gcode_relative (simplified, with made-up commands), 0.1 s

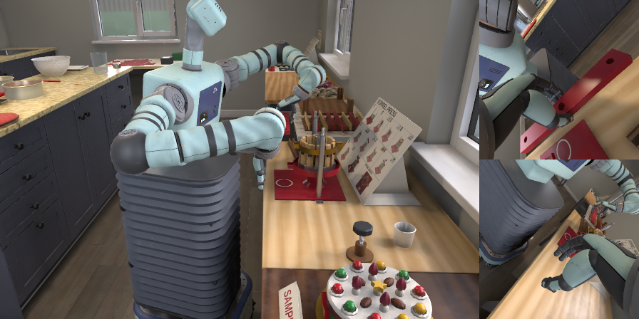R 379 -298 200, -1 0 -100, -26 96 0, 44, tips 13 11 105, 20 67 106, 6 68 106. L 324 252 194, 0 1 -100, 97 26 0, 25, tips 13 -21 104, 20 -58 105, 6 -58 105. Base. Camera 618 -1143 629, -30 87 -39, 95 32 -2

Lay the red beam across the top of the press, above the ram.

T1 G91 G1 X0.0 Y0.0 Z0.0 A0.0 B0.0 C0.0 S43.8
T2 G91 G1 X14.9 Y-18.0 Z14.5 A0.0 B0.0 C0.0 S9.7
